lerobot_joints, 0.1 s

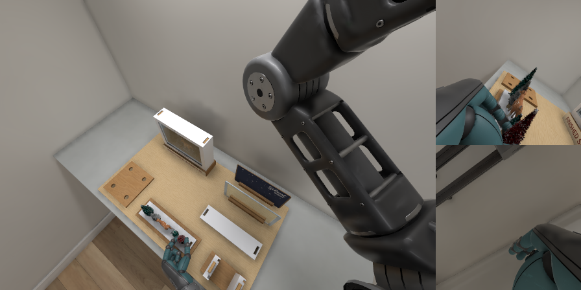R joints 100 3 0 118 0 -70 1, 303 -250 1040, 93 -5 36, -36 0 93, 96, tips 15 -12 123, 21 106 124, 4 106 125, -13 107 122. L joints -28 20 -46 116 -79 -46 158, 341 24 70, 68 -62 -39, -67 -74 1, 8, tips 16 -31 124, 16 -63 125, 7 -45 63, -10 -43 56. Torso joints 546. Base. Head -36 57. Camera 217 -41 767, 44 -32 -84, -58 -81 0
{"right_j1.pos": 100.5, "right_j2.pos": 2.9, "right_j3.pos": -0.2, "right_j4.pos": 118.1, "right_j5.pos": -0.3, "right_j6.pos": -70.5, "right_j7.pos": 0.7, "right_grip.pos": 100, "right_thumb_x.pos": 15.0, "right_thumb_y.pos": -12.0, "right_thumb_z.pos": 123.1, "right_index_x.pos": 21.1, "right_index_y.pos": 105.7, "right_index_z.pos": 124.2, "right_middle_x.pos": 4.0, "right_middle_y.pos": 106.4, "right_middle_z.pos": 125.3, "right_ring_x.pos": -12.5, "right_ring_y.pos": 106.7, "right_ring_z.pos": 121.6, "left_j1.pos": -28.2, "left_j2.pos": 19.5, "left_j3.pos": -45.5, "left_j4.pos": 116.4, "left_j5.pos": -78.6, "left_j6.pos": -46.2, "left_j7.pos": 157.8, "left_grip.pos": 9, "left_thumb_x.pos": 15.7, "left_thumb_y.pos": -30.8, "left_thumb_z.pos": 124.4, "left_index_x.pos": 15.7, "left_index_y.pos": -63.1, "left_index_z.pos": 124.9, "left_middle_x.pos": 6.6, "left_middle_y.pos": -45.0, "left_middle_z.pos": 62.6, "left_ring_x.pos": -9.8, "left_ring_y.pos": -42.6, "left_ring_z.pos": 55.9, "t1.pos": 546.3, "forward.pos": 0.0, "left.pos": 0.0, "turn_left.pos": 0.0, "pan.pos": -35.6, "tilt.pos": 57.1}

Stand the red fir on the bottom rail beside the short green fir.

{"right_j1.pos": 100.5, "right_j2.pos": 2.9, "right_j3.pos": -0.2, "right_j4.pos": 118.0, "right_j5.pos": -0.3, "right_j6.pos": -70.5, "right_j7.pos": 0.7, "right_grip.pos": 100, "right_thumb_x.pos": 14.9, "right_thumb_y.pos": -12.0, "right_thumb_z.pos": 123.1, "right_index_x.pos": 21.1, "right_index_y.pos": 105.6, "right_index_z.pos": 124.2, "right_middle_x.pos": 3.9, "right_middle_y.pos": 106.3, "right_middle_z.pos": 125.3, "right_ring_x.pos": -12.6, "right_ring_y.pos": 106.7, "right_ring_z.pos": 121.6, "left_j1.pos": -28.2, "left_j2.pos": 19.5, "left_j3.pos": -45.5, "left_j4.pos": 116.3, "left_j5.pos": -78.5, "left_j6.pos": -46.2, "left_j7.pos": 157.7, "left_grip.pos": 0, "left_thumb_x.pos": 15.7, "left_thumb_y.pos": -31.8, "left_thumb_z.pos": 124.4, "left_index_x.pos": 15.7, "left_index_y.pos": -62.1, "left_index_z.pos": 124.9, "left_middle_x.pos": 6.6, "left_middle_y.pos": -44.8, "left_middle_z.pos": 63.2, "left_ring_x.pos": -9.8, "left_ring_y.pos": -42.2, "left_ring_z.pos": 56.1, "t1.pos": 546.2, "forward.pos": -0.1, "left.pos": 0.0, "turn_left.pos": 0.0, "pan.pos": -35.6, "tilt.pos": 57.1}
